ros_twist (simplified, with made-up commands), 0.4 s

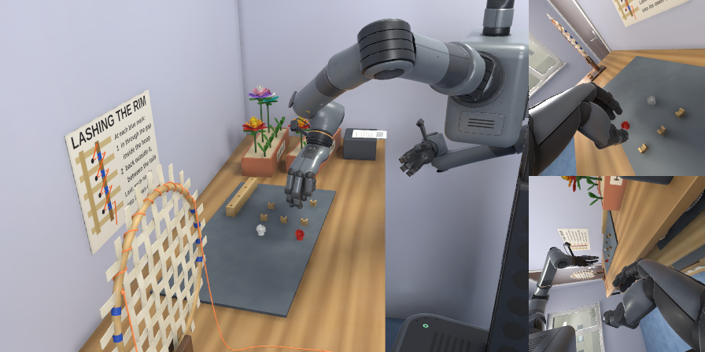R 217 -56 941, -34 83 44, 64 55 -53, 50, tips 17 13 124, 27 79 125, 6 80 125, -16 80 121. L 411 384 960, 3 9 -100, -1 -100 -9, 30, tips 17 -23 124, 26 -70 125, 6 -70 125, -13 -40 67. Base. Camera -25 1328 1491, 45 -79 -41, -88 -47 -5

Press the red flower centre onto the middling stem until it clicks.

right_twist: {linear: {x: 0.000, y: 0.000, z: 0.000}, angular: {x: 0.00, y: 0.00, z: 0.00}}
right_gripper: {position: 0.050}
right_thumb: {thumb_x: 0.000, thumb_y: 0.000, thumb_z: 0.000}
right_index: {index_x: 0.000, index_y: 0.000, index_z: 0.000}
right_middle: {middle_x: 0.000, middle_y: 0.000, middle_z: 0.000}
right_ring: {ring_x: 0.000, ring_y: 0.000, ring_z: 0.000}
left_twist: {linear: {x: -0.049, y: 0.055, z: -0.060}, angular: {x: -0.23, y: 0.07, z: 0.42}}
left_gripper: {position: 0.030}
left_thumb: {thumb_x: 0.000, thumb_y: 0.000, thumb_z: 0.000}
left_index: {index_x: 0.000, index_y: 0.000, index_z: 0.000}
left_middle: {middle_x: 0.000, middle_y: 0.000, middle_z: 0.000}
left_ring: {ring_x: 0.000, ring_y: 0.000, ring_z: 0.000}
cmd_vel: {linear: {x: 0.000, y: 0.000}, angular: {z: 0.000}}
